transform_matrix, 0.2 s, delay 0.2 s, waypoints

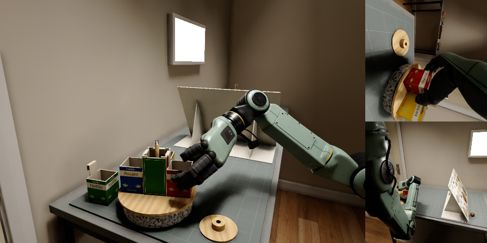R 504 443 111, 61 53 -58, -66 75 -1, 76, tips 19 8 149, 31 104 150, 8 104 150, -14 49 78. Base. Camera 123 780 375, 73 -64 -26, -66 -75 0
matrix: -0.435 -0.660 0.613 0.504 -0.388 0.751 0.534 0.443 -0.813 -0.005 -0.582 0.111; gripper: 0.076; thumb: 0.019 0.008 0.149; index: 0.031 0.104 0.150; middle: 0.008 0.104 0.150; ring: -0.014 0.049 0.078
base: 0.000 0.000 0.000

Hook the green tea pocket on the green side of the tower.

matrix: -0.435 -0.660 0.613 0.504 -0.388 0.751 0.534 0.450 -0.813 -0.005 -0.583 0.154; gripper: 0.077; thumb: 0.020 0.009 0.149; ring: -0.014 0.049 0.080
